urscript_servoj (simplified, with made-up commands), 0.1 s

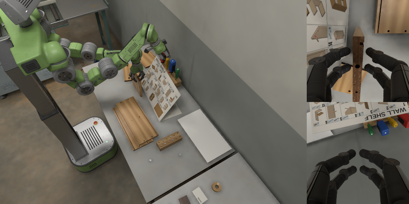R joints 11 23 78 30 46 -128 -33, 674 -309 473, 48 -8 -87, 35 93 10, 6, tips 18 -11 147, 18 11 147, -18 11 147, -18 -10 146. L joints -36 33 37 25 39 -117 70, 544 -139 183, 0 1 -100, -99 10 0, 28, tips 18 22 147, 18 -22 147, -18 -22 146, -18 22 147. Torso joints 780. Base. Camera 41 -1090 1389, 32 47 -82, 82 -57 0
right: servoj([0.1892, 0.4095, 1.3587, 0.5275, 0.8088, -2.2343, -0.5761])
right: rq_move(244)
right: set_thumb([0.018, -0.011, 0.147])
right: set_index([0.018, 0.011, 0.147])
right: set_middle([-0.018, 0.011, 0.147])
right: set_ring([-0.018, -0.010, 0.146])
left: servoj([-0.6330, 0.5838, 0.6431, 0.4393, 0.6814, -2.0479, 1.2179])
left: rq_move(199)
left: set_thumb([0.018, 0.022, 0.147])
left: set_index([0.018, -0.022, 0.147])
left: set_middle([-0.018, -0.022, 0.146])
left: set_ring([-0.018, 0.022, 0.147])
set_torso([0.780])
set_base([0.000, 0.000, 0.0000])

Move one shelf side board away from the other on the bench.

right: servoj([0.2412, 0.3008, 1.4091, 0.5655, 0.8676, -2.2404, -0.6202])
right: rq_move(189)
right: set_thumb([0.018, -0.026, 0.147])
right: set_index([0.018, 0.027, 0.147])
right: set_middle([-0.018, 0.027, 0.147])
right: set_ring([-0.018, -0.026, 0.146])
left: servoj([-0.6330, 0.5683, 0.7607, 0.4055, 0.7512, -2.1541, 1.3061])
left: rq_move(175)
left: set_thumb([0.018, 0.028, 0.147])
left: set_index([0.018, -0.028, 0.147])
left: set_middle([-0.018, -0.028, 0.146])
left: set_ring([-0.018, 0.028, 0.147])
set_base([0.000, 0.000, -0.0001])
